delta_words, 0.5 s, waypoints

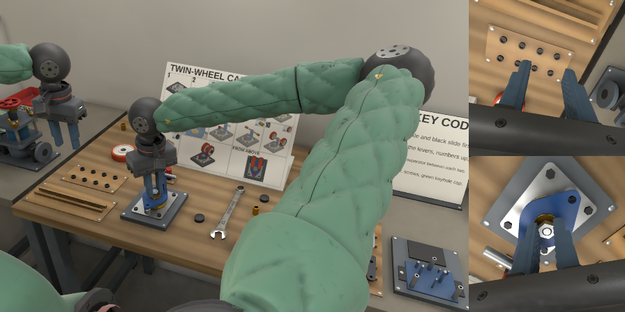R -166 605 731, 0 100 0, -80 0 -60, 16. L -395 522 804, 0 100 -1, -98 0 21, 36. Base. Camera 665, 3 56 83, 100 -6 0

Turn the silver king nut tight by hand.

R up 1 cw 40 close 7 L right 0 tipaway 0
